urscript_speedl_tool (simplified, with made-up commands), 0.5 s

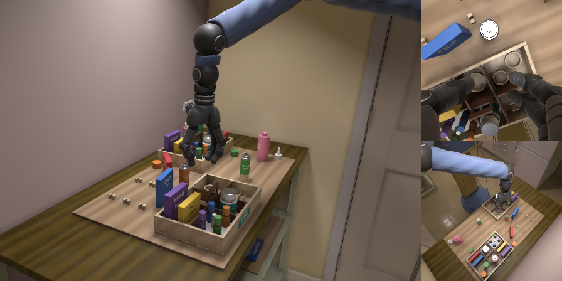R -8 405 968, 0 100 0, 81 0 59, 50, tips 0 -37 177, 15 35 178, -15 36 178. Base. Camera 568, 2 34 94, 100 -5 0

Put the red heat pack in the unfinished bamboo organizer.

speedl(in_tool([0.234, -0.007, 0.007, 0.00, -0.01, 0.39]), a=5)
rq_move(170)
set_thumb([0.000, 0.000, 0.000])
set_index([0.000, 0.000, 0.000])
set_middle([0.000, 0.000, 0.000])
set_base([0.000, 0.000, 0.000])
